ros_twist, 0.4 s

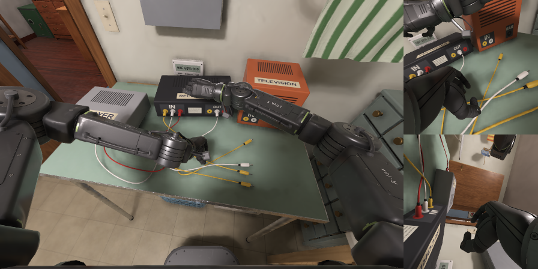R 653 46 168, 78 49 -39, -36 86 36, 13, tips 15 21 90, 14 58 91, 5 37 62, -8 34 55, -18 33 50. L 432 -12 50, -6 -38 -92, -99 15 0, 13, tips 14 -22 91, 14 -57 91, 6 -37 63, -8 -34 56, -18 -33 50. Base. Head 0 50. Camera 133 6 527, 64 0 -77, 0 -100 0

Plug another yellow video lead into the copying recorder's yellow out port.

right_twist: {linear: {x: -0.003, y: -0.008, z: 0.002}, angular: {x: 0.00, y: 0.00, z: 0.00}}
right_gripper: {position: 0.014}
right_thumb: {thumb_x: 0.000, thumb_y: 0.000, thumb_z: 0.000}
right_index: {index_x: 0.000, index_y: 0.000, index_z: 0.000}
right_middle: {middle_x: 0.000, middle_y: 0.000, middle_z: 0.000}
right_ring: {ring_x: 0.000, ring_y: 0.000, ring_z: 0.000}
right_little: {little_x: 0.000, little_y: 0.000, little_z: 0.000}
left_twist: {linear: {x: -0.003, y: -0.007, z: 0.001}, angular: {x: 0.01, y: 0.00, z: 0.00}}
left_gripper: {position: 0.013}
left_thumb: {thumb_x: 0.000, thumb_y: 0.000, thumb_z: 0.000}
left_index: {index_x: 0.000, index_y: 0.000, index_z: 0.000}
left_middle: {middle_x: 0.000, middle_y: 0.000, middle_z: 0.000}
left_ring: {ring_x: 0.000, ring_y: 0.000, ring_z: 0.000}
left_little: {little_x: 0.000, little_y: 0.000, little_z: 0.000}
cmd_vel: {linear: {x: -0.066, y: -0.070}, angular: {z: -0.337}}
head: {pan: 0.00, tilt: 0.00}
